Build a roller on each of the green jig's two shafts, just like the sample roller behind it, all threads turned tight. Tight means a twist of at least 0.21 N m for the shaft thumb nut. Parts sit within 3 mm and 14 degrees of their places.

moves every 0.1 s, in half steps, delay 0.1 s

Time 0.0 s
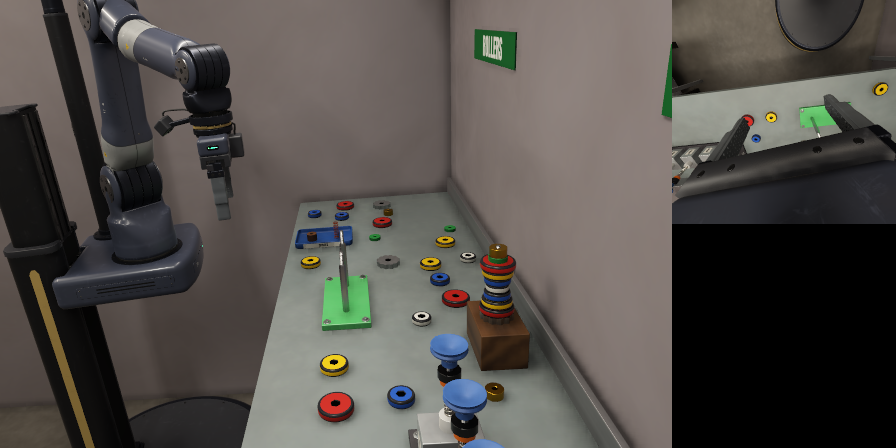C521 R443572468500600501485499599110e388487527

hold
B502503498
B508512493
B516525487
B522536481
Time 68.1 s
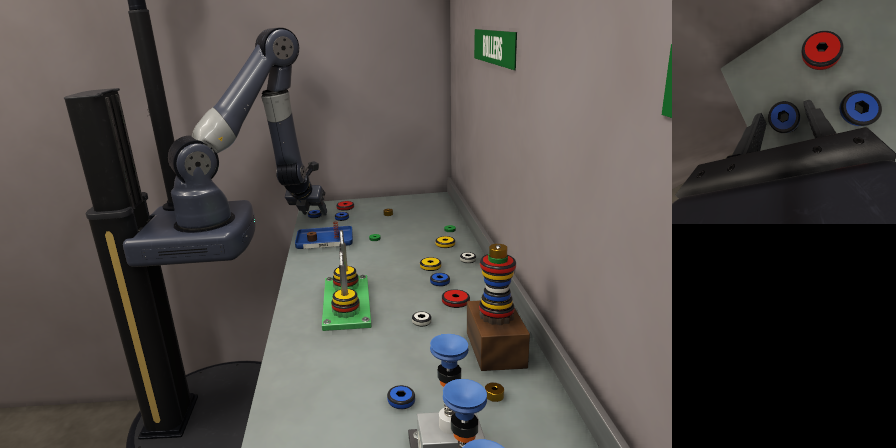C521 R469643649520577561595500469053e458513614

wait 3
R498500498500500500492
hold
hold
R500476498
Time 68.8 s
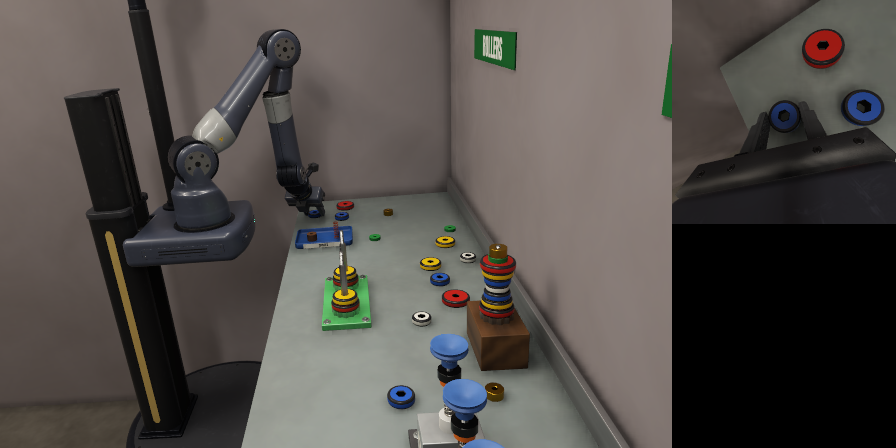C521 R468643649520576561595500469044e459514614

R501452492
R502436472500506500500
R509432447500512500500
R515446421500516500500
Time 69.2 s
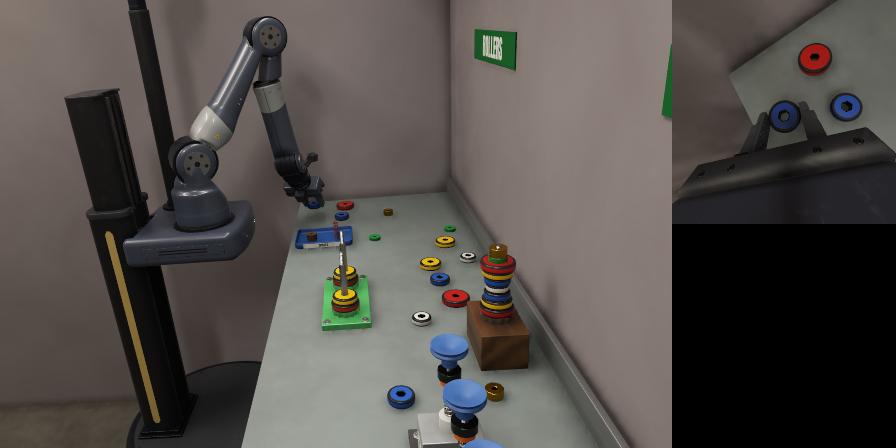C521 R469633645522577561594500466044e451505609

R519466405500518500500
R519474399500520500500
R519476397498520500500
R519476397498520500500
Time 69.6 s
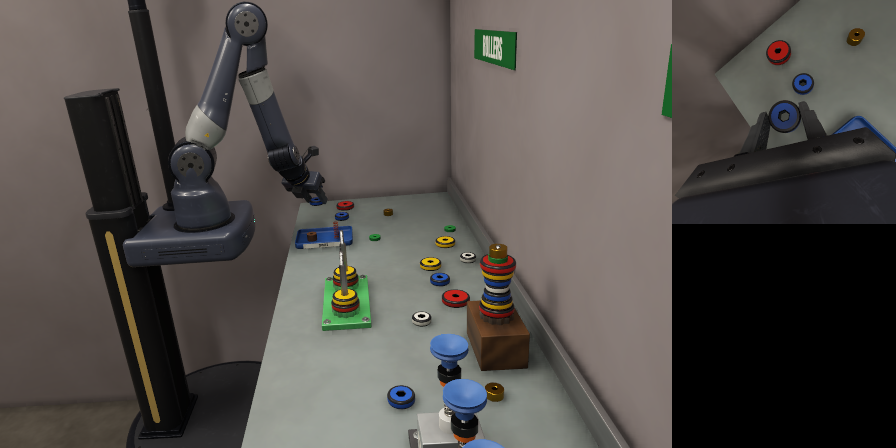C521 R473625625530576557588501453044e444497592

R519476395498522500500
R519476395500522500500
R519476397500520500500
R519476397498520500500
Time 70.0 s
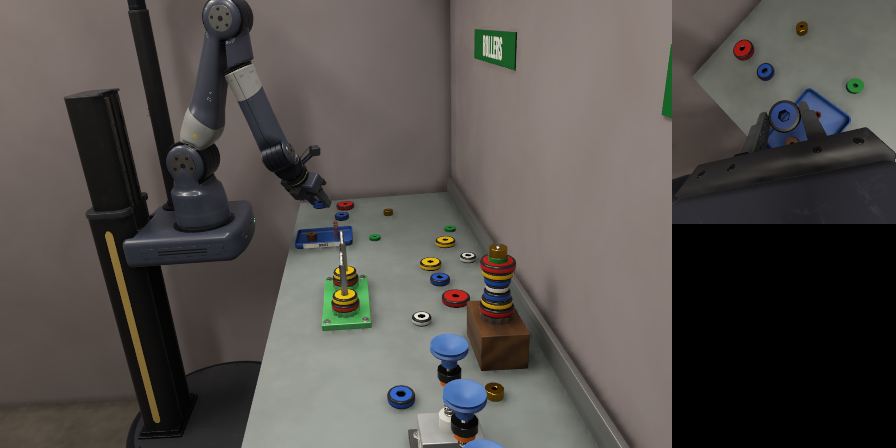C521 R477620602539576552580501439044e436493578

R519476397498522500500
R519476397500522500500
R519476397500520500500
R519474397498520500500
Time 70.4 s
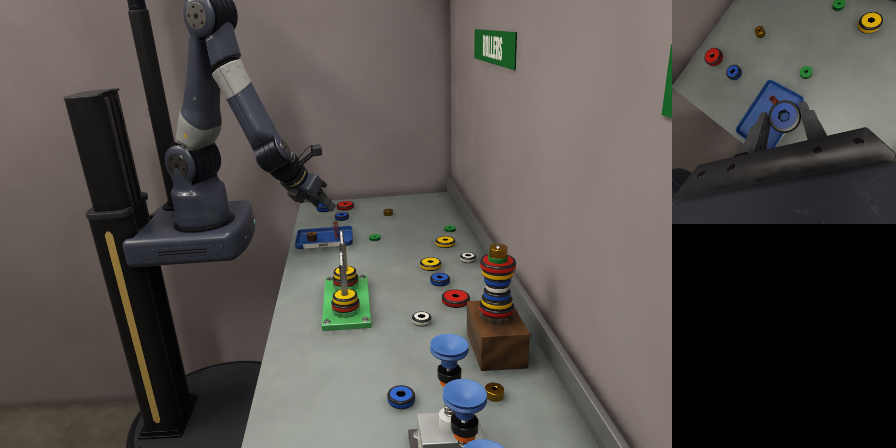C521 R481614580547576545569501428044e428491570

R519474395498522500500
R519476397500522500500
R519476399500520500500
R519474397500520500500
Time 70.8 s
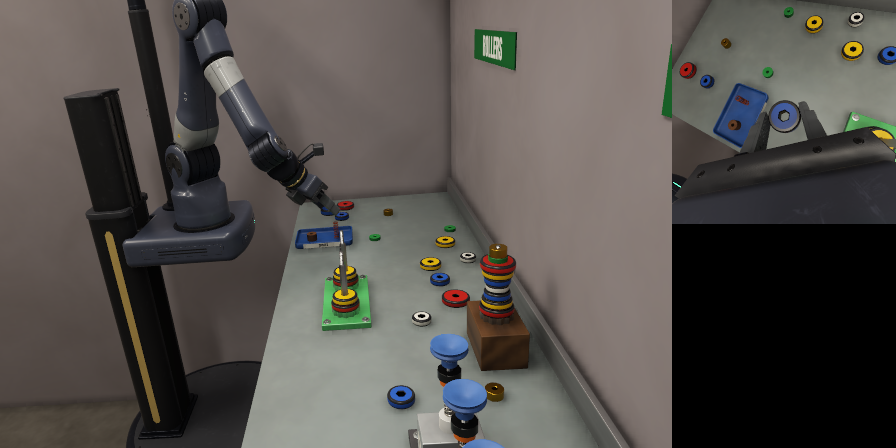C521 R485609557553576537556500417044e423490565

R517474397500520500500
R517476399498522500500
R517476399498522500500
R516478409500518500500
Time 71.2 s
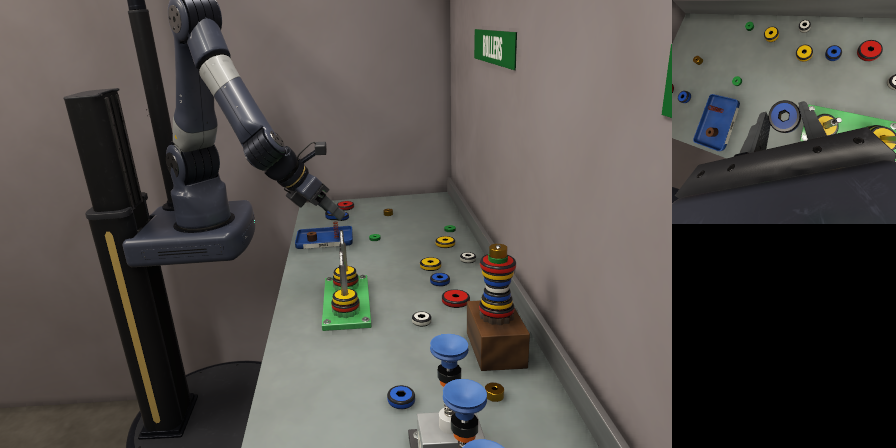C521 R489604535558577528543500410044e421491559

R513482425500516500500
R509494449498512500500
R504506472498508500500
R503506488500504500500
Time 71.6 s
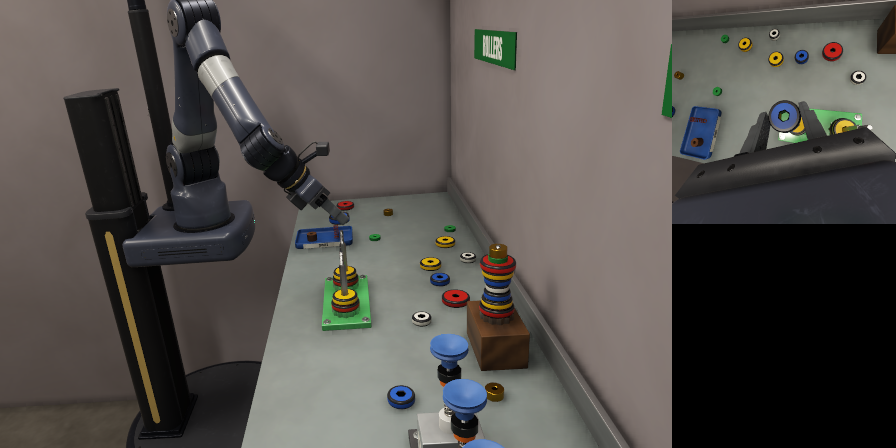C521 R491601520560577521533500406044e422493554

hold
hold
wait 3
R500500504
hold
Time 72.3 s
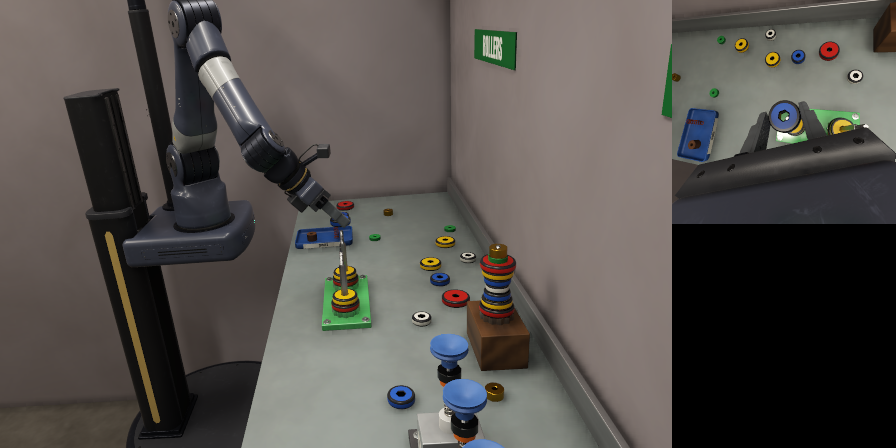C521 R492602519561577521532500405044e422494553

hold
hold
R498518500500498500500
R496536500500494500500
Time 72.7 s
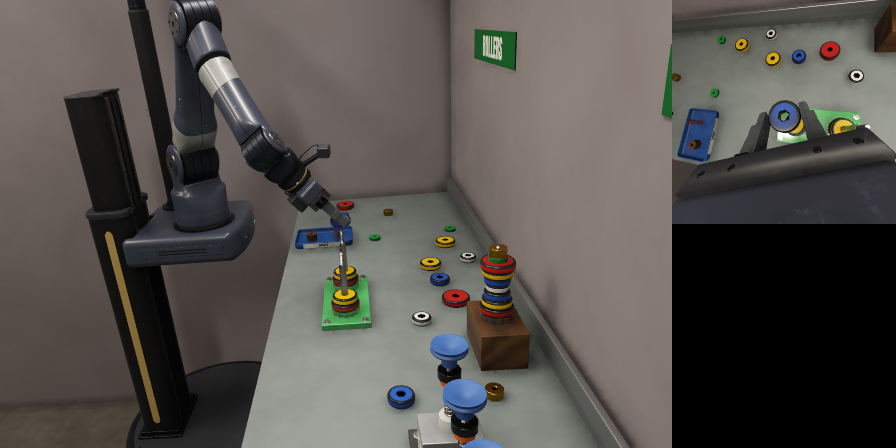C521 R492602520561577521532500405044e422494553

R496546498
R498548498
R500550500
R500552502
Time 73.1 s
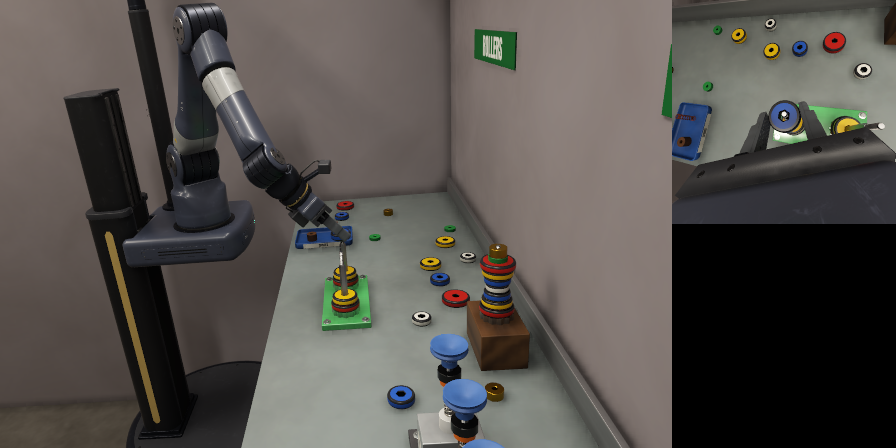C521 R491611519560577523535500406044e426498547

R500562502
R498570502500500500500
R498554500
R498536502500500500512
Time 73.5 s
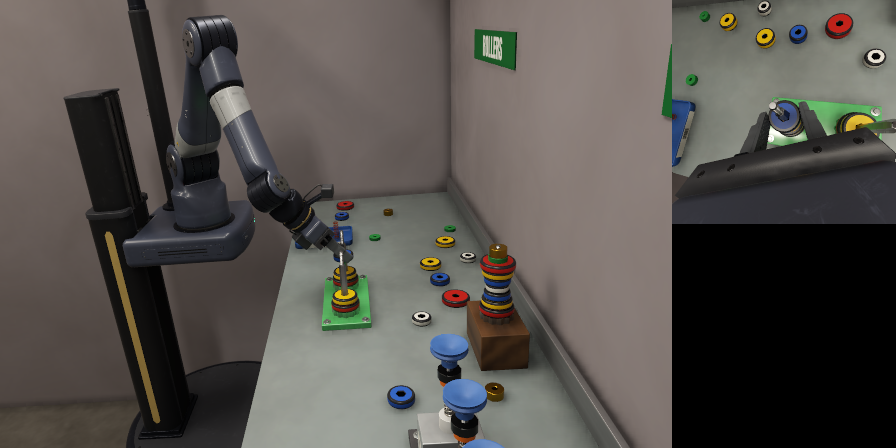C521 R491625519560577522535500406044e432505539

R498516502
hold
hold
R500498500
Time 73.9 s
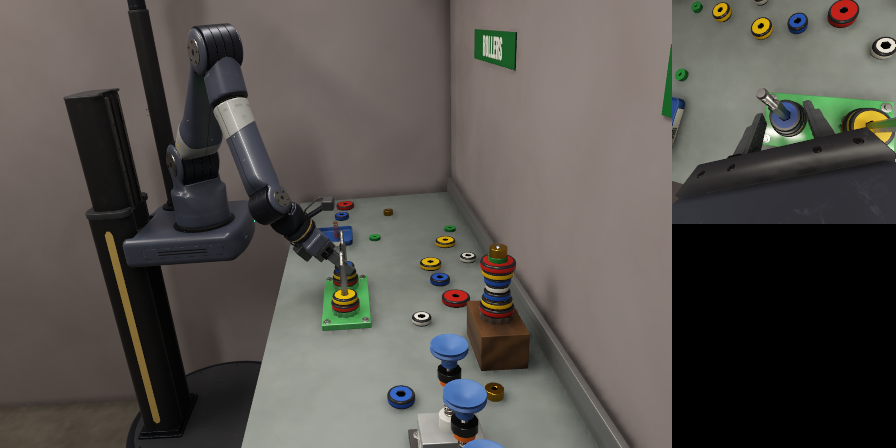C521 R491630520560577522535500406056e434508536

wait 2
R478492494
R455484490500498500500
R436474502500496500500
R425472525500492500500
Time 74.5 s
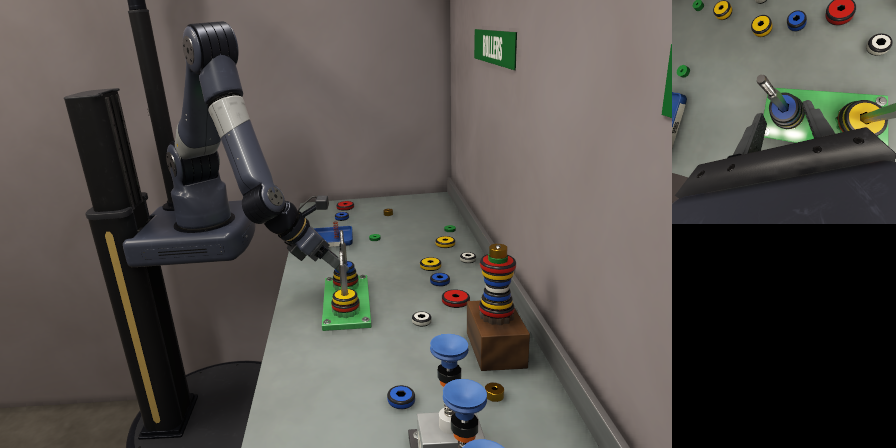C521 R487628518560577522535500406056e431506536

R435474556500486500500
R452478584500482500505
R465482601500482502500
R471484604500482502500
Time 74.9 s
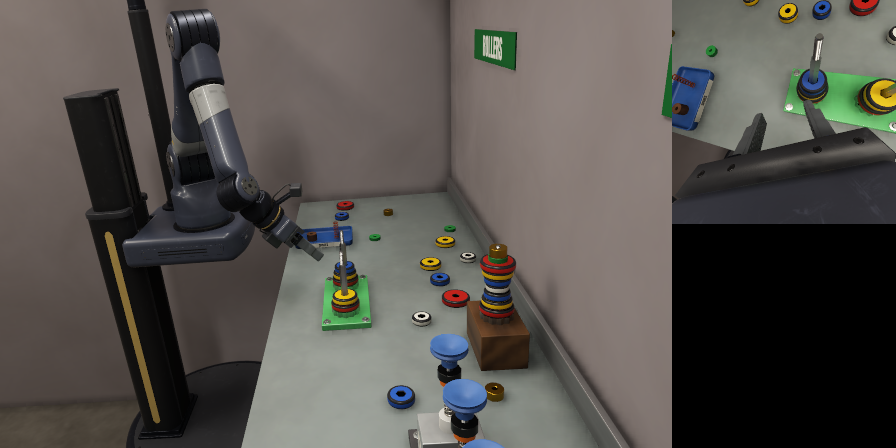C521 R473622530558576528544500410061e423499542

R473486604500480500500
R475488602502480500500
R481490603502482500500
R486492607500480500500
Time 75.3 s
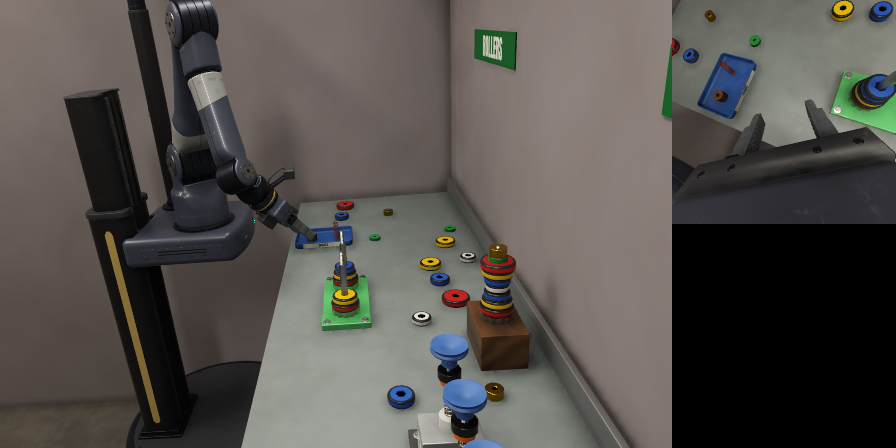C521 R467619552553577536556500417061e421493553

R494494608500480500500
R501498606502480500500
R508502607502480498500
R517506606502480498500
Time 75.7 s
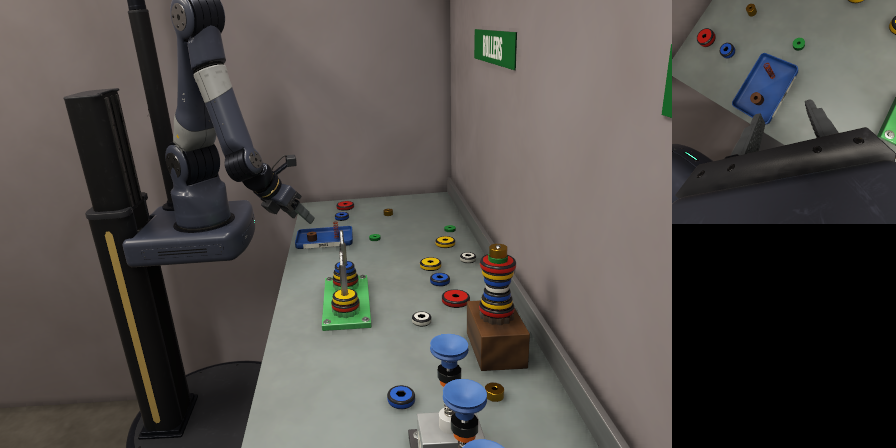C521 R466618573548577542566500425061e423490564

R523510602502480500500
R531512601502480500500
R537516598500480498500
R542518596500480498500
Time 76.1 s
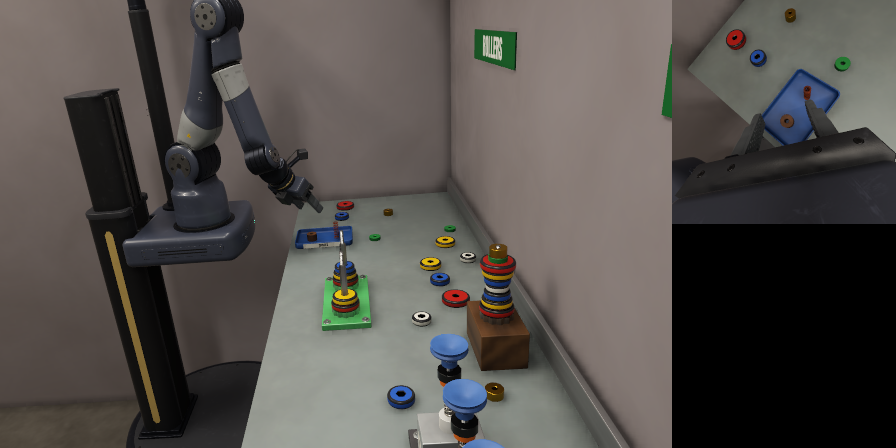C521 R470620598540577550578500437061e432492574

R546520592502482500500
R548520589502482500500
R548520589502482500500
R546520586502484500500
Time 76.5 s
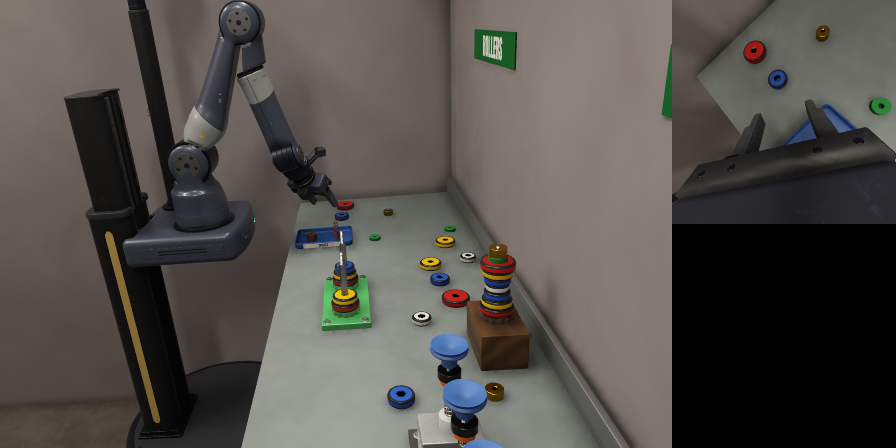C521 R480625619532577555586500450061e444496586

R540518574500486498500
R533512557500488498500
R523508540502492500500
R514504523502494500500
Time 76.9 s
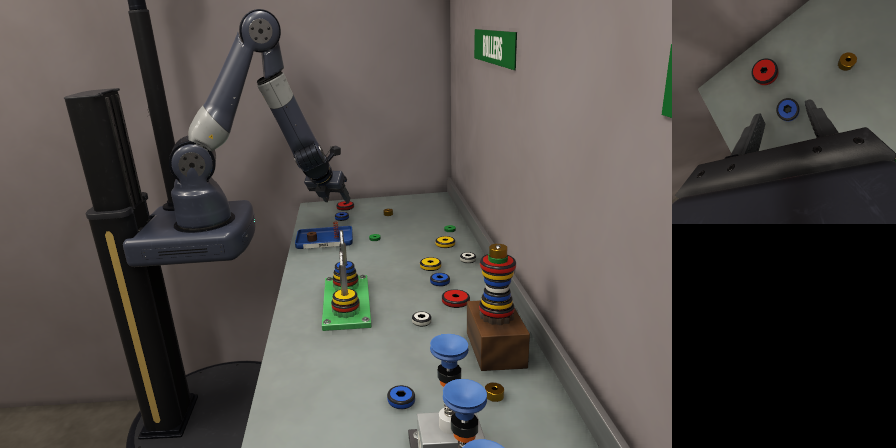C521 R489629635526577558591500460061e451502596

R507502511
R504500504
R500500502
hold
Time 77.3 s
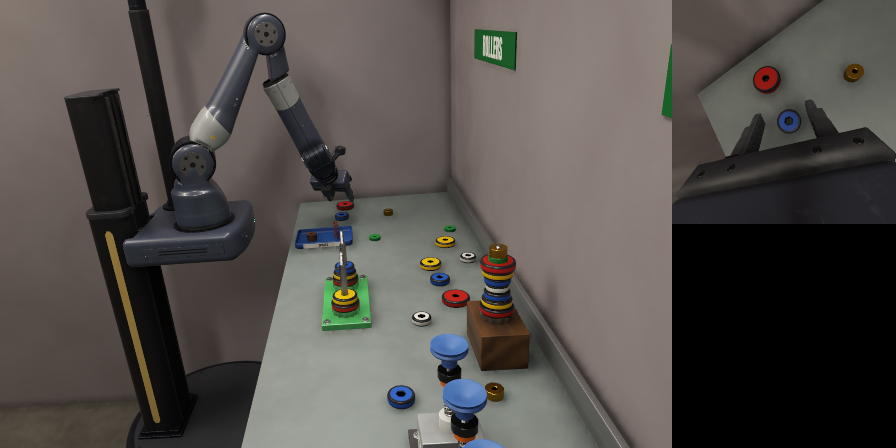C521 R491630639524577559593500462061e453503598

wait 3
R500498498
R498498496
R498498496
hold
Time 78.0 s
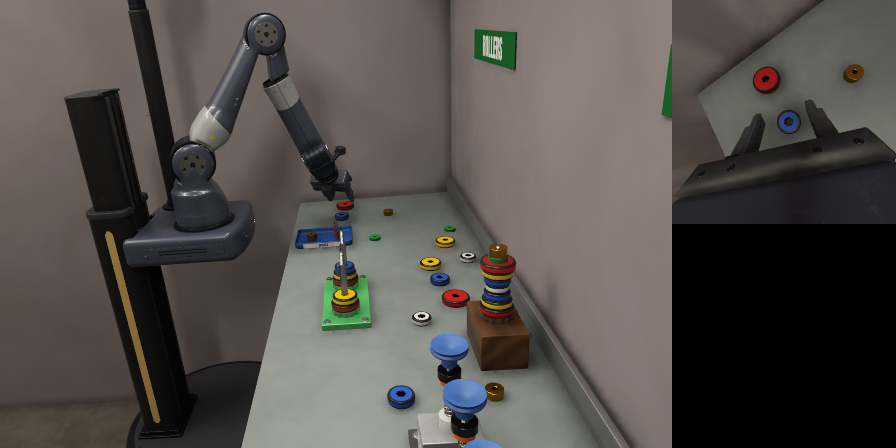C521 R491630639524577560592500462061e453503598

hold
R498520500
R498542500
R498548500
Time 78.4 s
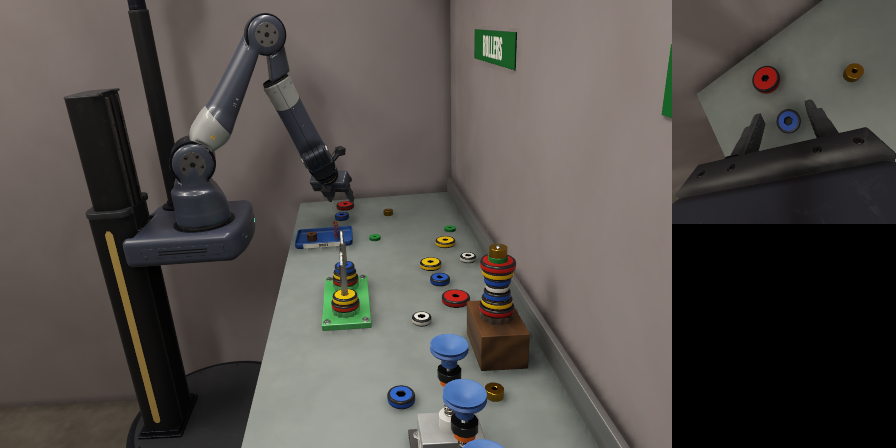C521 R491630638525576560592500462061e454505599

R498544500
R498536500
R498526498500502500477
R498514498
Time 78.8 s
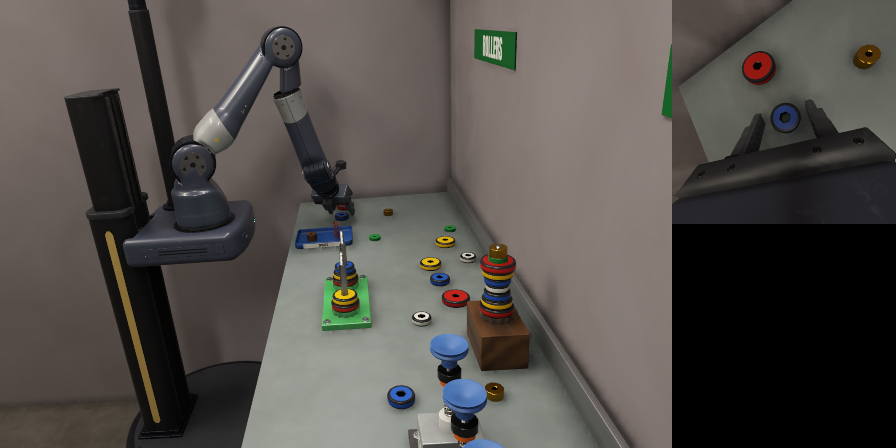C521 R490641639524577560593500462061e462513601

hold
R500500500
hold
hold
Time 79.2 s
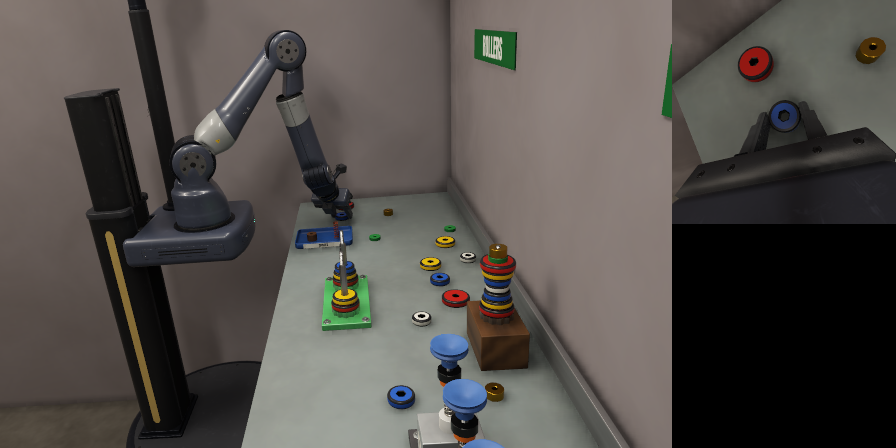C521 R490643639525577559592500461044e464514601

R498500498500500500492
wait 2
R499476492
R500454482500502500500
R498444454500508500500
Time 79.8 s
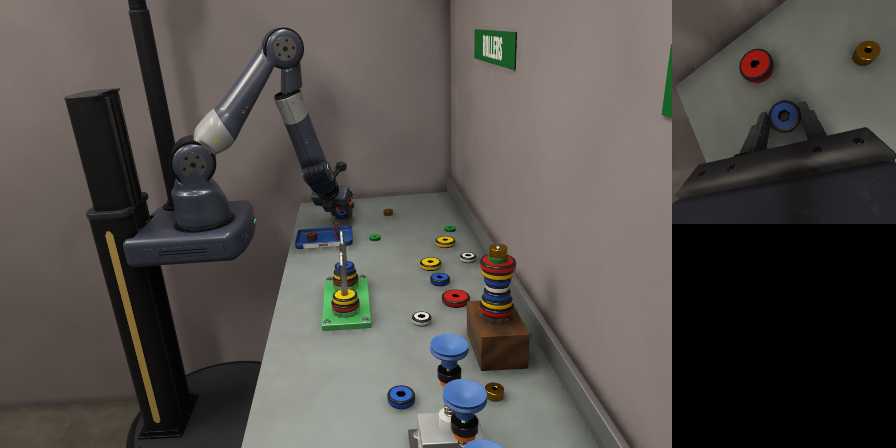C521 R491640638525577559592500461044e463513600

R501444426500514500500
R500440410500516500500
R500440408500516500500
R500440406500516500500
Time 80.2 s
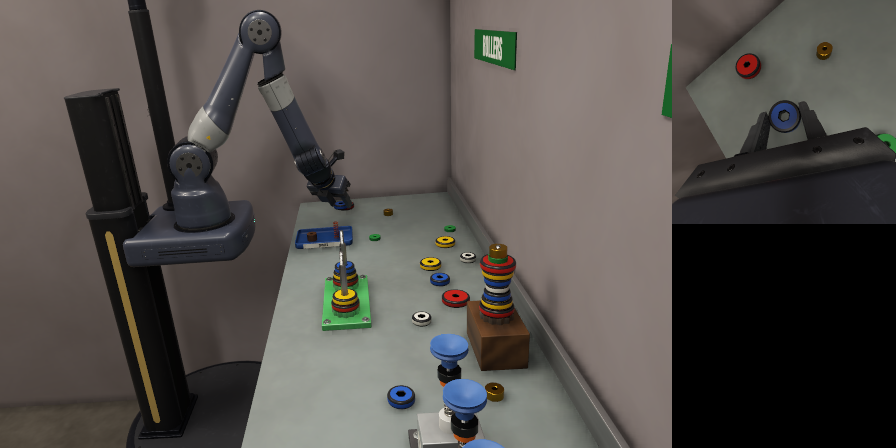C521 R491627622531577556588500452044e452502589

R500442406500516500500
R500442406498516500500
R500440406498516500500
R500442406500516500500
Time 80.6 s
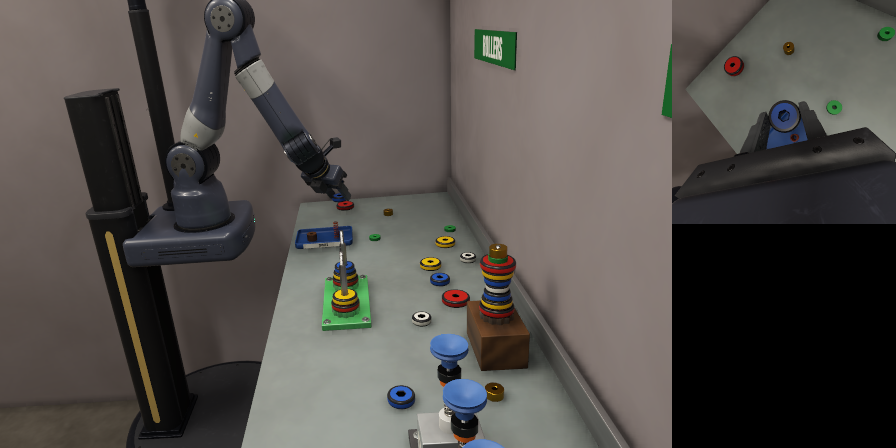C521 R491615601538577552581500442044e437493579

R501444404500518500500
R503450404500518502500
R503456400498518502500
R503462398498518500500
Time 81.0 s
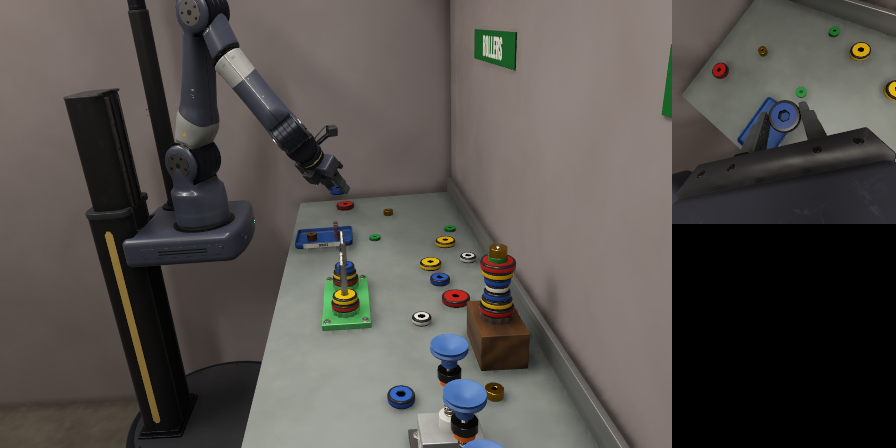C521 R491604583543576548574500432044e423488574

R503466396500516500500
R501474394500516500500
R502482390500518500500
R502488390500518500500
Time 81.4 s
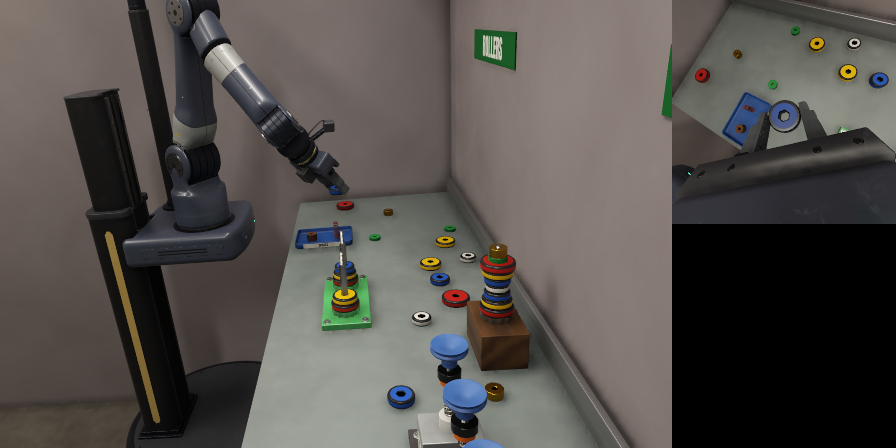C521 R491596557550577541563500422044e418488570

R502494390498518500500
R502502390498518500500
R502506390500518500500
R502510390500516500500
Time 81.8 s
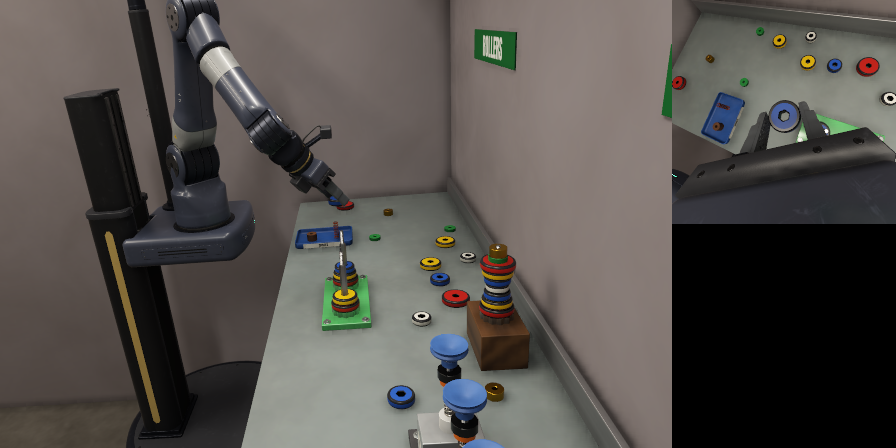C521 R491596532555577534552500415044e420490561

R500512392498516500500
R500512392498518500500
R501510394500518500500
R501510402500516500500
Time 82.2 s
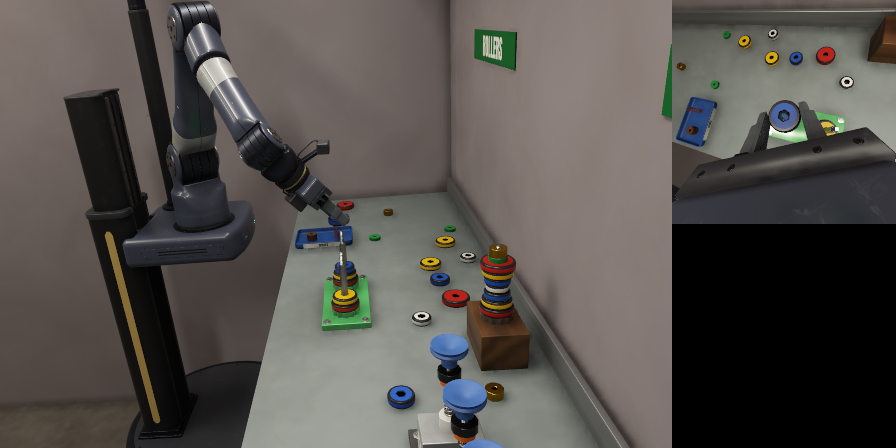C521 R491598511558577527542500409044e423496548

R499510418498512500500
R499512446498508500500
R501516470498506500500
R501512490
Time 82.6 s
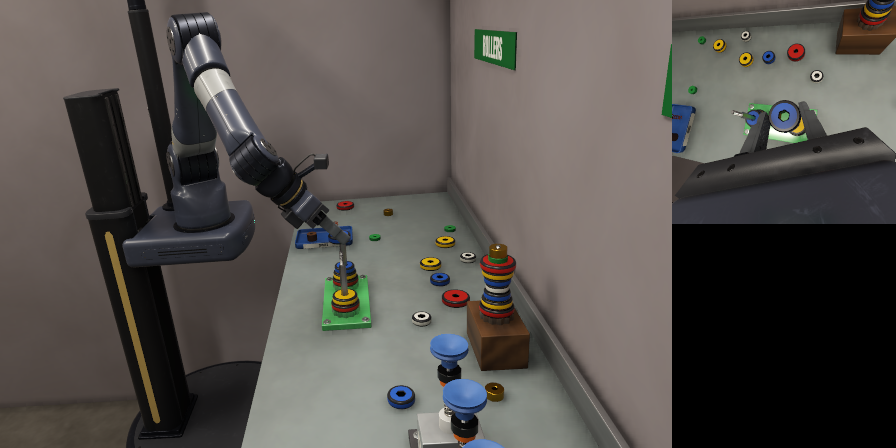C521 R491601493560577522534500406044e424502538

hold
hold
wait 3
R500498502
R500498504
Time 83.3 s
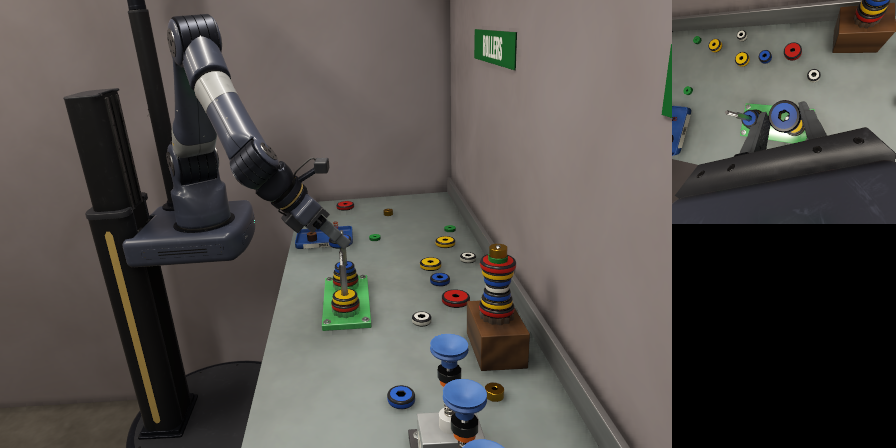C521 R491602492561577521533500405044e425503537

hold
hold
hold
R498518500
R496536500
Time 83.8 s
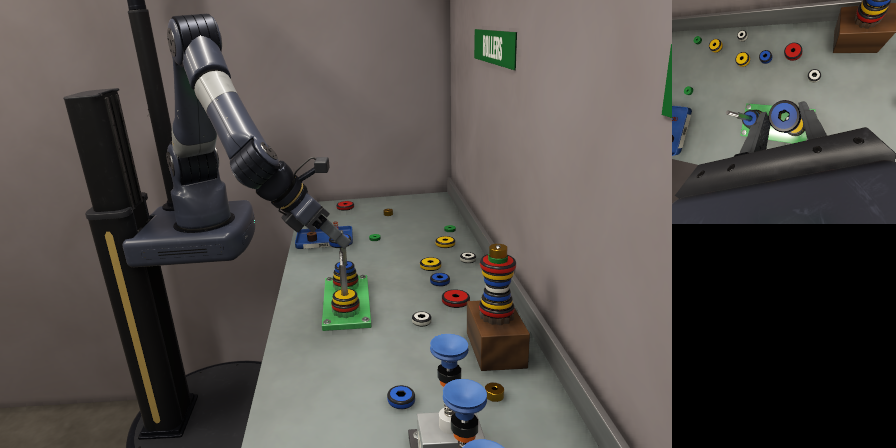C521 R491602492561577521533500405044e425503538

R498546500
R500546500
R500550502
R498554502
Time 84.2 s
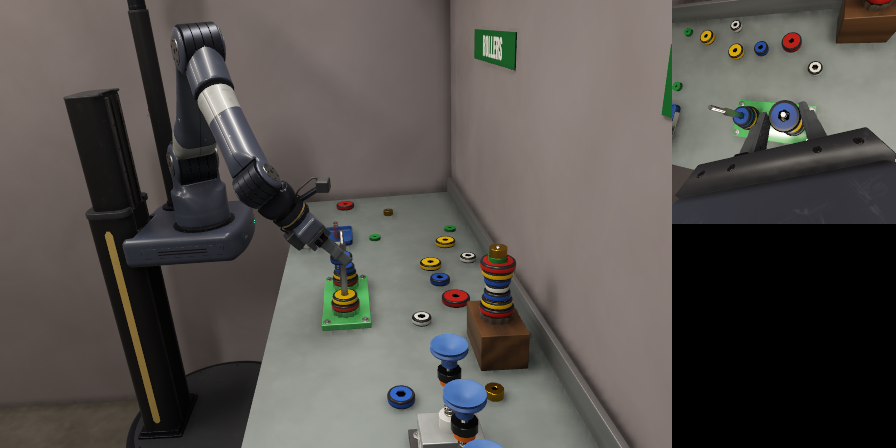C521 R491613492561577521533500406044e427507533

R498562500
R500568502
R500554500
R500534500500500500512
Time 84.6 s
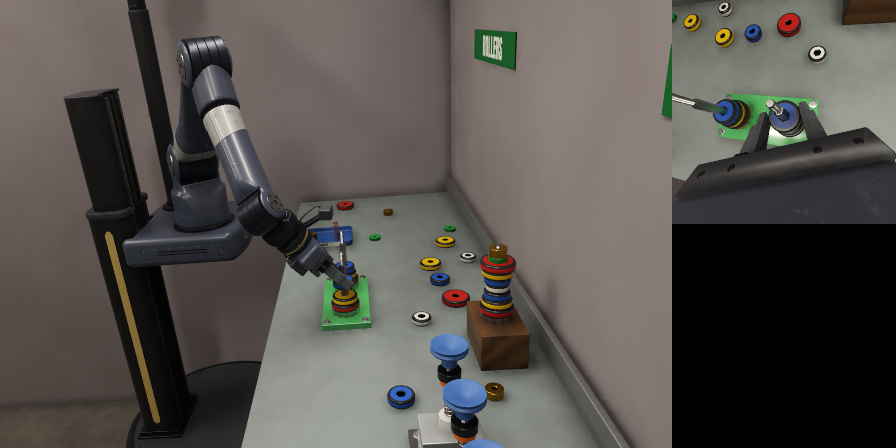C521 R491626492560577521533500405044e430513527

R498516502
hold
hold
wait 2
R500474502
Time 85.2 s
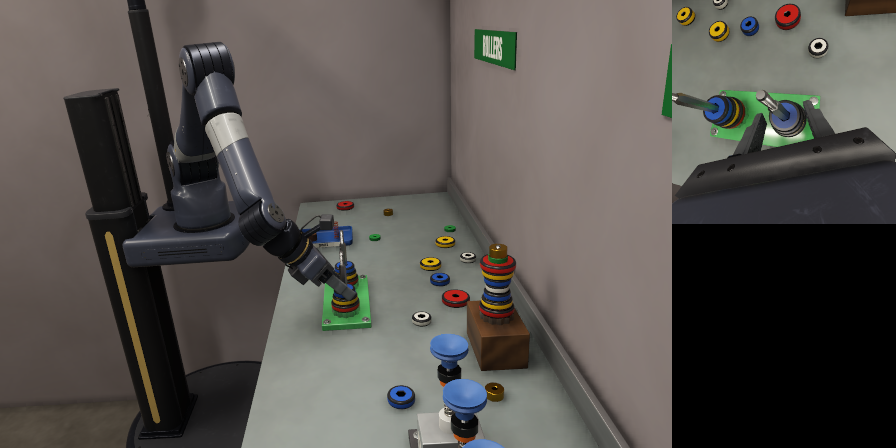C521 R491630492561577521533500405056e431516525

R500444502
R501420506
R509408513500498500500
R534424519500490500500
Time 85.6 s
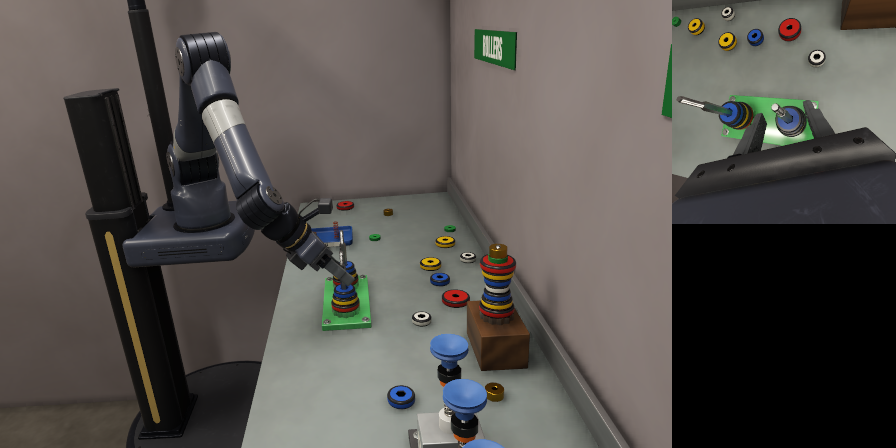C521 R491619492561577521533500405056e429510530

R563446518500482500500
R585470498502480500500
R593486472502480500500
R594500458500480498500
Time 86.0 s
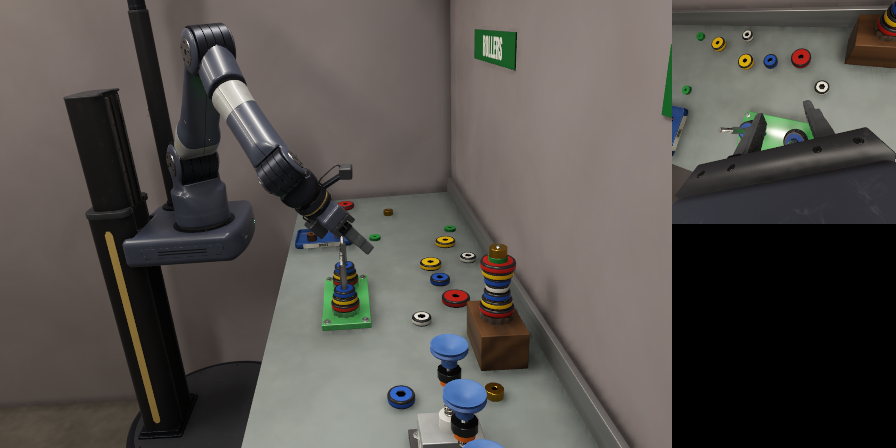C521 R501607495558577526541500409056e433509534

R592514456500480498500
R580542461500484500500
R563568467498488500500
R540580479498492498500
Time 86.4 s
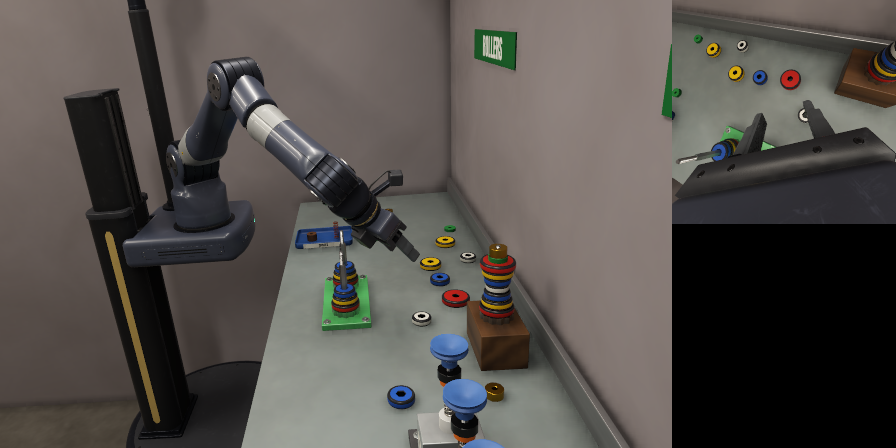C521 R523611485553577536555501417056e446528524

R521576490
R509556495
R502536498
R498518500
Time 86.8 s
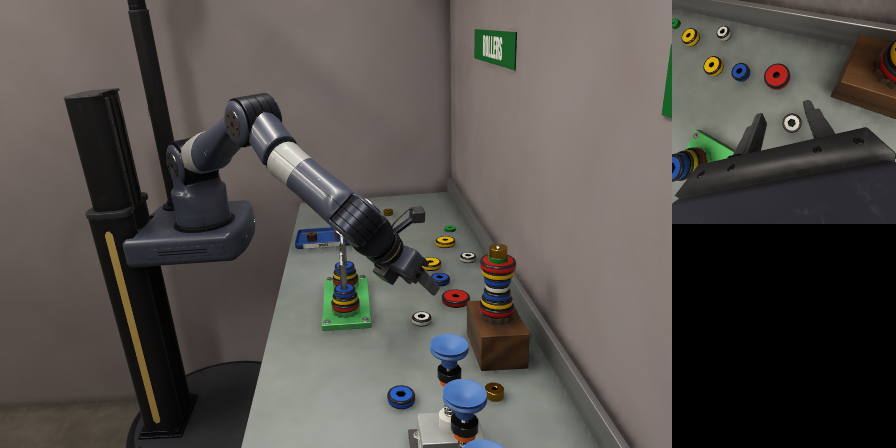C521 R529626482552577538559501419056e452543519

R498508502
R498502500
hold
hold
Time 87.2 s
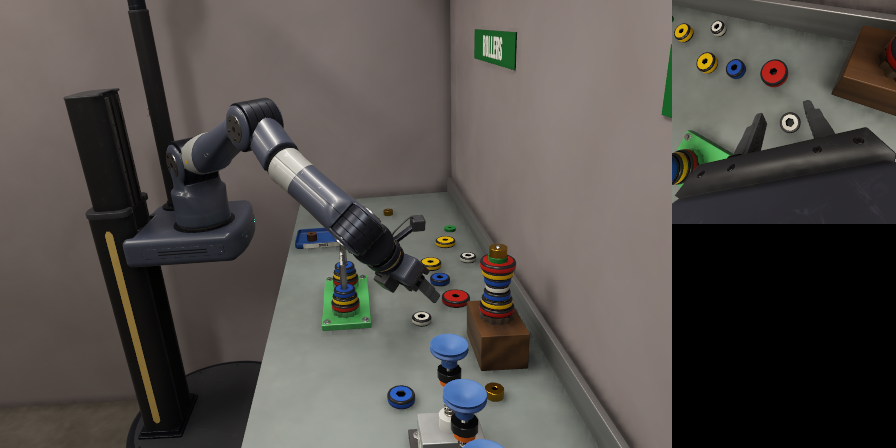C521 R529630482552577537558500419056e452545519

R498498502
R498502502
R498520502500496500500
R496540502500494500500
R496548500500494500500
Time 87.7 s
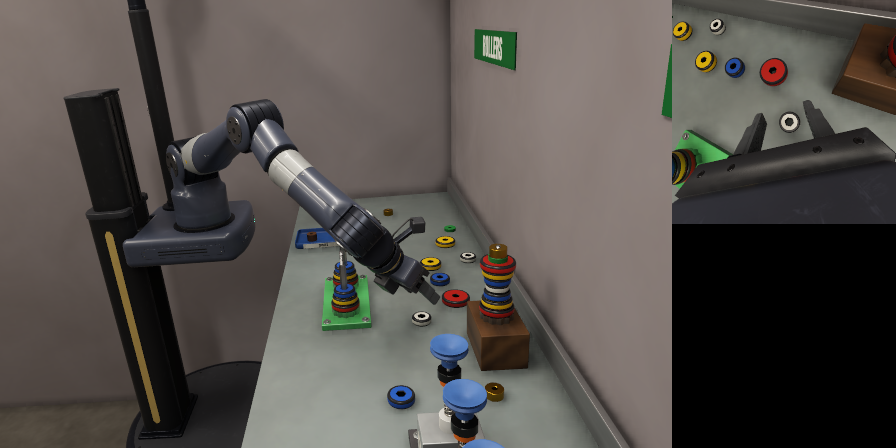C521 R529631482552577538558500419056e452546518

R498544500
R498536502500498500500
R498526502500498500476
R498514502
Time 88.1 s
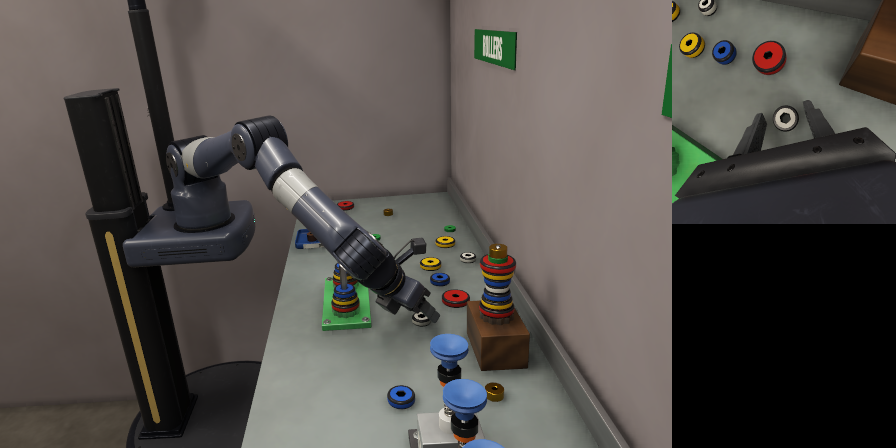C521 R529642482550577540562500421056e454554516

R500506502
hold
hold
hold
